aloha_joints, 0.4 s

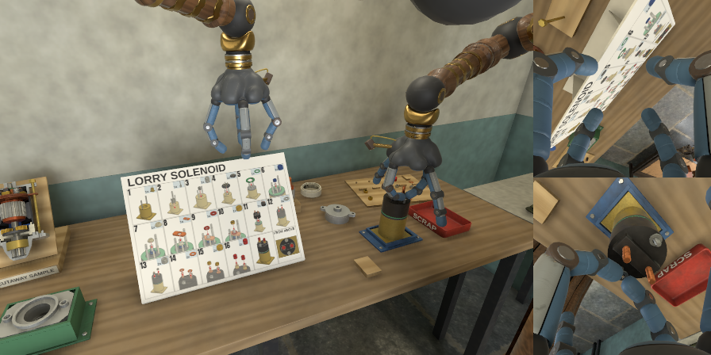R joints 29 80 -118 134 -117 78 20, 380 -29 146, 0 0 -100, 1 -100 0, 6, tips 0 -13 163, 120 0 175, 0 13 163, -122 0 175. L joints 78 98 -99 129 -90 78 -49, 504 384 319, 0 0 -100, -17 -99 0, 83, tips 0 51 179, 52 0 179, 0 -51 178, -52 0 179. Torso joints 457. Base. Camera -191 553 569, 86 -28 -43, -32 -95 -3
[1.366, 1.704, -1.726, 2.258, -1.570, 1.366, -0.857, 0.43, 0.000, 0.051, 0.179, 0.052, 0.000, 0.179, 0.000, -0.051, 0.178, -0.052, 0.000, 0.179, 0.500, 1.391, -2.057, 2.330, -2.048, 1.360, 0.349, 0.03, 0.000, -0.013, 0.163, 0.120, 0.000, 0.175, 0.000, 0.013, 0.163, -0.122, 0.000, 0.175, 0.457, 0.000, 0.000, 0.000]

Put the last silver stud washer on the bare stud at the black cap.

[1.366, 1.704, -1.726, 2.258, -1.569, 1.366, -0.857, 0.43, 0.000, 0.051, 0.179, 0.051, 0.000, 0.179, 0.000, -0.051, 0.178, -0.052, 0.000, 0.179, 0.498, 1.382, -2.071, 2.320, -2.063, 1.353, 0.347, 0.00, 0.000, -0.010, 0.161, 0.121, 0.000, 0.175, 0.000, 0.008, 0.160, -0.121, 0.000, 0.175, 0.457, 0.000, 0.000, 0.000]
